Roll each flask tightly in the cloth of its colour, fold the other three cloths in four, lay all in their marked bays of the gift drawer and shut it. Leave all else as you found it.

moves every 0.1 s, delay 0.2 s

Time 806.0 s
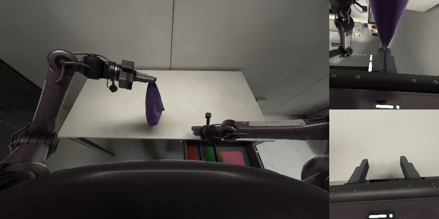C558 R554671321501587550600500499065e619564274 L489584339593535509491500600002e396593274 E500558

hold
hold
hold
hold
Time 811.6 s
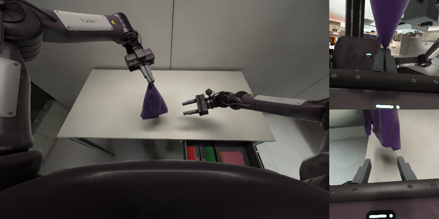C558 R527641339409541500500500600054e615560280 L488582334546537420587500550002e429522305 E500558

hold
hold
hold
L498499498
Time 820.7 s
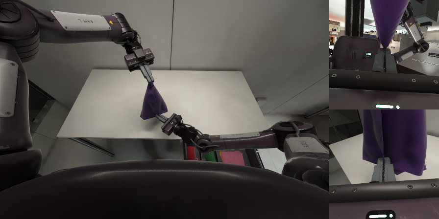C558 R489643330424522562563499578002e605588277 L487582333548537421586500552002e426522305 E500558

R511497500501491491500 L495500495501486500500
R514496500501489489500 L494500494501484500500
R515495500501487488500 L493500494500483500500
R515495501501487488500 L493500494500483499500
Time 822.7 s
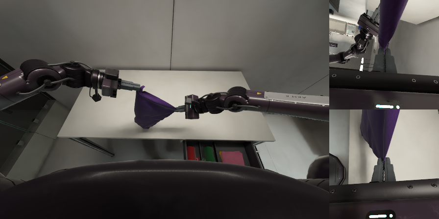C558 R517630332439572533501459591002e620550276 L474588331589542517476513596002e370550253 E500558

R507491501507503494500 L494506500495483502500
R507490501507503494500 L494506500496483501500
R507490501507503493500 L495506501496483501500
R506491500506503493500 L496506501495483502500
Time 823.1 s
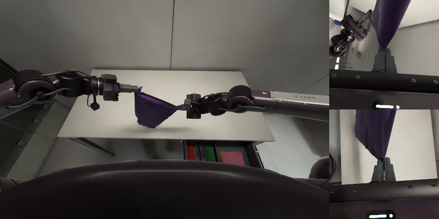C558 R520626333448574544501449586002e621548274 L471591332581546536452519585002e369549246 E500558

R504492500505504494500 L498505501494484501500
R503492501505504494500 L498505501493484499500
R503492500505504495500 L498506501493484497500
R503492500505504495500 L499506500493485496500
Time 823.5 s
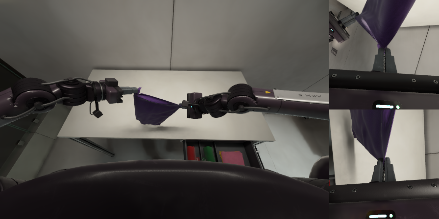C558 R521623334458574552500442582002e620546276 L470594333570550551432526568002e369549244 E500558

R503492500504504495500 L499505499493485496500
R503492500504505495500 L499505499493485496500
R503493500504505496500 L499505500493485496500
R503493500504504496500 L499506500492485496500
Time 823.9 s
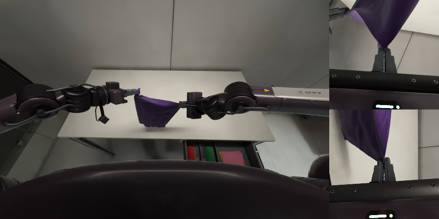C558 R523619334468573560501437578002e618545279 L469596334560552561420537547002e369550245 E500558

R503492500504504495500e488492515 L499506500492485495500
R503492501504505495500e484489517 L499506500493485495500
R502492500504505495500 L499505500493485496500
R502492500504504495500 L498506500492484496500
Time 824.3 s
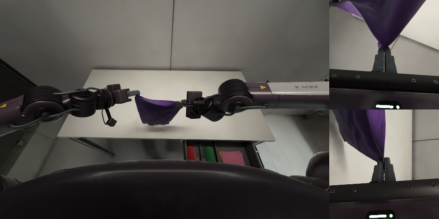C558 R524615335477571566501432574002e613541285 L468599335549556567415547523002e369550249 E500558

R503492500504504495500 L499507500492484496500
R504492500505505495500 L500506500492485496500
R503492500505505495500 L500506500492485496500
R502491500504505495500e473487518 L499507500492485496500e509499529
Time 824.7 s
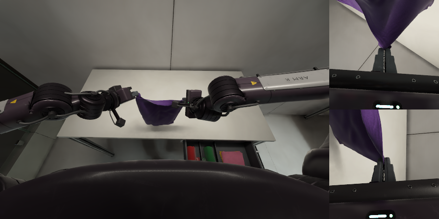C558 R525612335486568572501428569002e605537293 L468602335537562570416554496002e372551258 E500558

R502492500504505496500e471483517 L499507499493485496500e511497530
R502492500504504496500e470482514 L499506499493485496500
R502493499503504496500e472483511 L500505499494487497500
R502494499503503496500e474485509 L501503499495490497500
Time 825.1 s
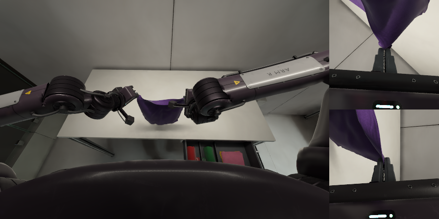C558 R526609336495564576500424564002e593531300 L467605335525567569423558471002e376551269 E500558

R502495499502502498500e481488504 L501502499497493498500
R501497498501502499500e489490502 L501501499498496499500
R501499498e495495500 L501500498499498500500
hold
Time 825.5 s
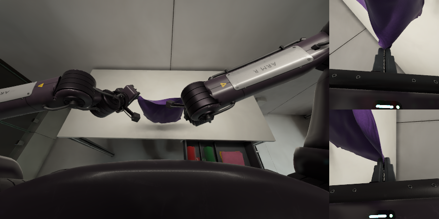C558 R526607336500562578500422562002e584524302 L467607335519570568429558460002e380551276 E500558

hold
R501499498
L501500499
R501499498501500500500
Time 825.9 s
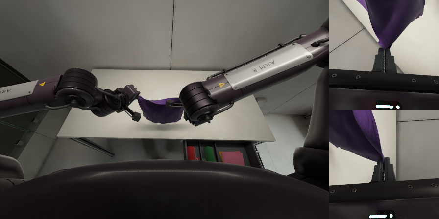C558 R526607336501562578500422562002e583524302 L467606335519571568429558459002e380550277 E500558

hold
hold
hold
hold
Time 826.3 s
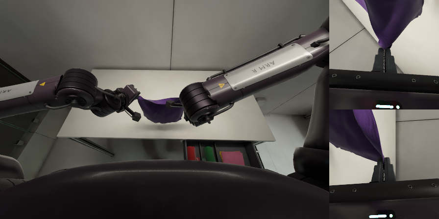C558 R526607336501562579500421562002e583524302 L467607336519571568429558460002e380550277 E500558

hold
hold
hold
B500503495
B501509485
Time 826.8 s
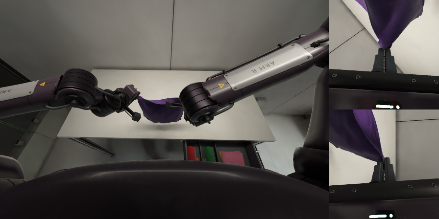C558 R526607336501562579500421562002e583524302 L467607336519571568429558460002e380550277 E500558

B502516473
B503522462
B504528453
B505533445
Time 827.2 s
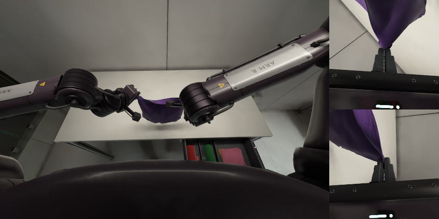C558 R526607336500562579500421562002e582524302 L467606336518571568429558460002e379550277 E500558

B506537437
B507540431
B507542427
R500500499 B507543425
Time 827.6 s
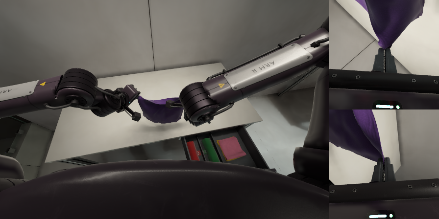C558 R526607336501562579500421562002e583524303 L467607336519571568429558459002e380550277 E500558

B507544424
B508543426
B507541428
B506538433
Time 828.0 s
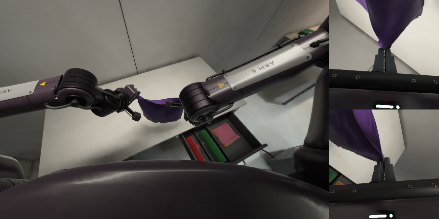C558 R526607336501562579500421562002e583524303 L467607336519571568429558459002e380550277 E500558

B506535439
B505531448
B503526457
B502519466
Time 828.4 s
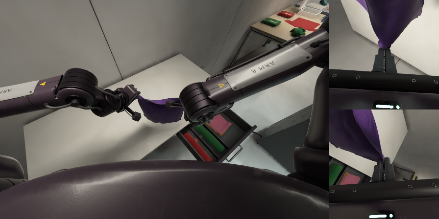C558 R526607336501562579500421562002e583524302 L467607336519571568429558459002e381550277 E500558

B502513477
B501507489
hold
hold
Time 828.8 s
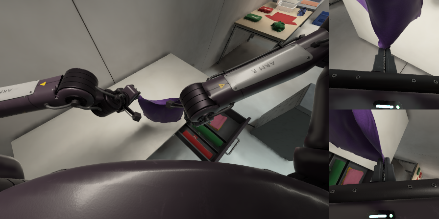C558 R527607336501562579500421562002e584524302 L468607335519571568429558459002e381550277 E500558

hold
hold
hold
hold
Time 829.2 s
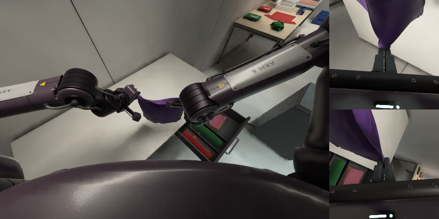C558 R526607336501562579500421562002e582524302 L467606336519571568429558459002e380550277 E500558

hold
hold
R501499498500501500500e498497500 L502499500500501500500
R501499498499503501500e492491499 L502499503500502500500
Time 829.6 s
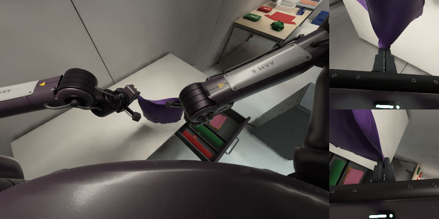C558 R526607336501562579500421562002e583524302 L467607336519571568429558459002e380550277 E500558

R499500498498505501500e485487500 L502499507499503500500
R497500498498506501500e479485500 L502500510498504500500
R497500497497509501500e476485500 L504500515498506500500
R497501497496511501500e475487500 L505500518498508500500
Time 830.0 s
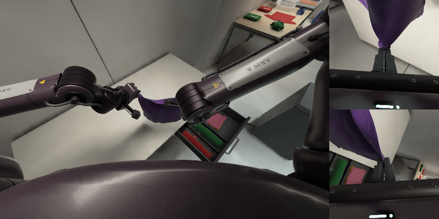C558 R525607336505563577505423563002e575518302 L468607339522572566428557461002e380551276 E500558

R497501497496511502500e477489499 L505500519497509500500
R497500497496512502500e479489498 L505500519497509500500
R497501497496512502500e479489496 L505500519497509500500
R497501497496512502500e480489495 L505500520497508500500
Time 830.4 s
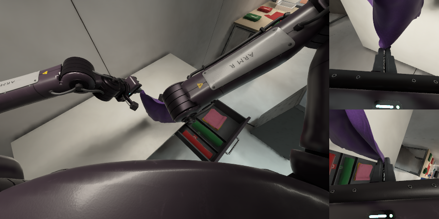C558 R524607335516568571518427566002e565512302 L470608348530575559423555469002e381551277 E500558

R497500496495512502500e481489494 L505499520497508500500
R496500496495512502500e482490494 L505500519497508500500
R496501497496511502500e483491494 L505500519497508500500
R497501497496511502500e483492493 L505500519497509500500
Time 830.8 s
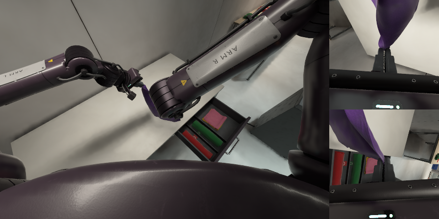C558 R522608334527574562532432566002e555507299 L471608357537578551419554476002e384551281 E500558

R497500496496512502500e484493494 L505500520498509500500
R497500496496512502500e484494494 L505500519497508500500
R496501496496512502500e484495493 L505500519497508501500
R496500497496511502500e486496493 L505500518498508501500
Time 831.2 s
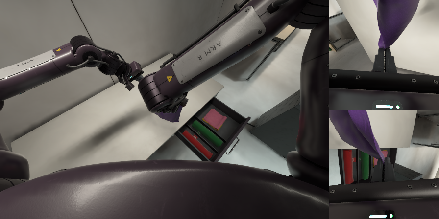C558 R520609333535578552546437563002e548503296 L473609367543580542417553484002e389550287 E500558

R497500497496509502500e489498496 L504500515498506500500
R498500497497507501500 L503500511498505500500
R499500497499505501500e494501499 L503500506499504500500
R500500498499503501500 L502499503
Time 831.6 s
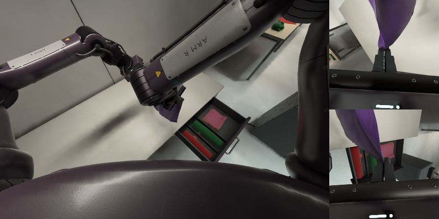C558 R518609332540581542556442559002e543502293 L475609374547582534415552491002e394549293 E500558

hold
L501499499
hold
hold
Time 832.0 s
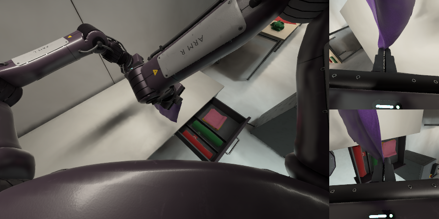C558 R518609332541582540558443558002e543501293 L475609375547582533415552492002e395549294 E500558

hold
hold
R502499498 L502498499
R503499498 L504498499
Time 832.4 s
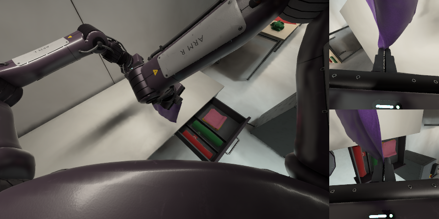C558 R518609332541582540558443558002e543501293 L475609375547582533415552492002e395549294 E500558

hold
hold
hold
hold
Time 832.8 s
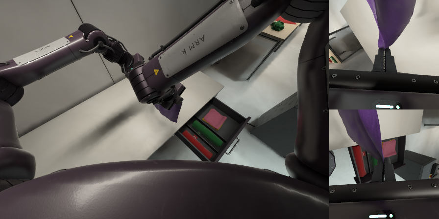C558 R518609332541582540558443558002e543501293 L476609376547582533415552492002e396549294 E500558

hold
hold
hold
R501500498 L500500498499500501500
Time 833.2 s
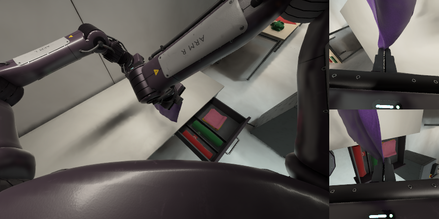C558 R518609332541582540558443558002e543501293 L475609376547582533415552492002e396549294 E500558

R500502496 L499501496
R498504494500501501500 L497504494499498501500
R495506493499501501500 L495506492499497501500
R493508491498500502500 L493508491499496502500
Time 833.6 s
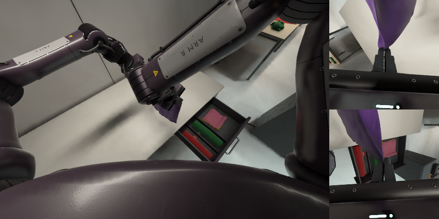C558 R517610331540582540559443558002e542502293 L474610374546583533415551490002e395549294 E500558

R492510490 L492511490498495503500
R492512489498500502500 L491512488498494503500
R491512489498500503500 L491512488498494503500
R491512489498500503500 L491512489498494503500
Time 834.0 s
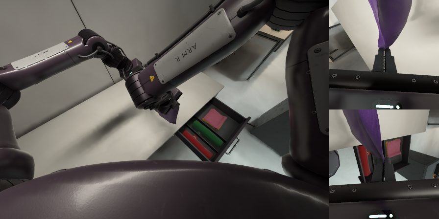C558 R514615327539584538560446559002e540505295 L470615371541585534414548482002e393550291 E500558

R492513489498500503500 L491512489498495502500
R492513489498500503500 L491513489498497502500
R491513489497500503500 L491513489497499503500
R491513489497500503500 L491513489497500503500
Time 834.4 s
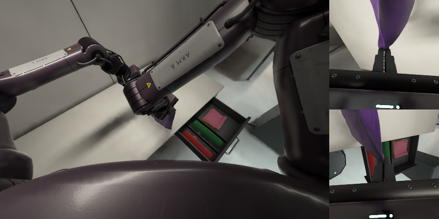C558 R509621323535587535562451561002e538509297 L466621366535587534414545475002e390552289 E500558

R492514489498500503500 L492514489497500503500
R492514489498500503500 L492514489498500503500
R492514489497500503500 L492513489498500503500
R492514489497500503500 L492513489497500503500
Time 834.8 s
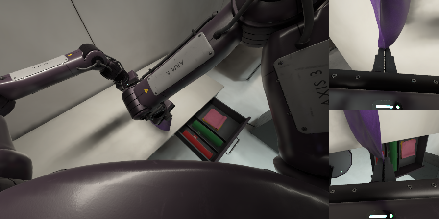C558 R505627319531590531564456563002e536513299 L462627362531590530412540473002e389553287 E500558

R492514489497500503500 L492513489497500503500
R492513490497500503500e497514506 L491514489497500503500
R492513490497500503500e501519509 L491514489497500503500
R492514489497500503500e501519508 L492513490497500503500
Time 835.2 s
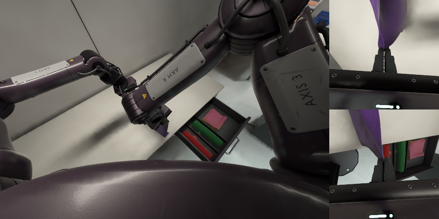C558 R501634315527592527566461565002e535518301 L457634358527593526411534471002e388555286 E500558

R492514489497500504500 L492513489497500504500
R491513488497500504500 L491513488496500504500
R491513488496500504500 L491513488496500504500
R491514489496500504500e503518507 L491513489496500504500
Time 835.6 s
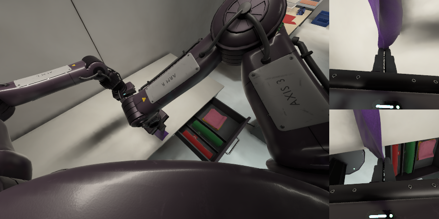C558 R496640310523595523567468567002e534525304 L453640353522595521409528469002e388556286 E500558

R491514490496500504500e505523508 L492514489496500504500
R492514489496500504500e504519506 L492514490497500504500
R492513489497500505500e503515504 L491513490497500504500
R491512489497500504500e505518505 L491512489496500504500
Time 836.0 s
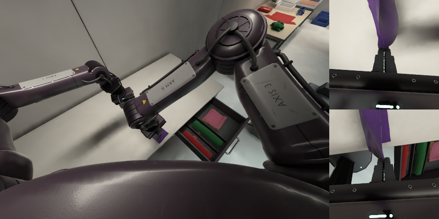C558 R492647306517597517569476568002e536533306 L449647349517597516408521468002e389557286 E500558

R491512489497500504500e505523505 L492512488496500504500
R493511490497500503500e505517504 L493510490497500503500
R495508493497500503500 L495508493498500503500
R497505495 L496505495
